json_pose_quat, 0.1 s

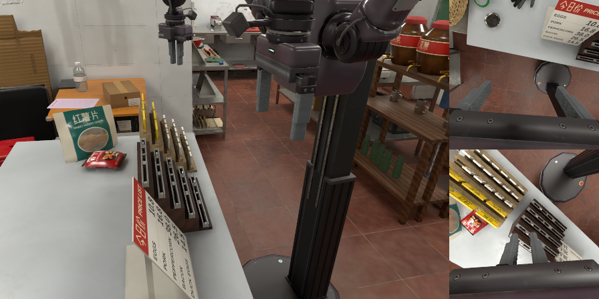R 416 -267 481, 0 0 -100, -63 77 0, 19. L 406 453 546, 0 0 -100, 0 -100 0, 110. Base. Camera 664 895 743, -31 -83 -46, -94 34 3
{"right": {"position": [0.416, -0.267, 0.481], "rotation": [0.001, 0.336, -0.942, -0.001], "gripper": 0.019}, "left": {"position": [0.406, 0.453, 0.546], "rotation": [0.001, 1.000, 0.000, -0.001], "gripper": 0.110}, "base": [0.000, 0.000, 0.000]}

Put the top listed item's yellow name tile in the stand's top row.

{"right": {"position": [0.423, -0.315, 0.459], "rotation": [0.000, 0.389, -0.921, 0.003]}, "left": {"position": [0.406, 0.453, 0.547], "rotation": [0.000, 1.000, 0.000, -0.001]}}
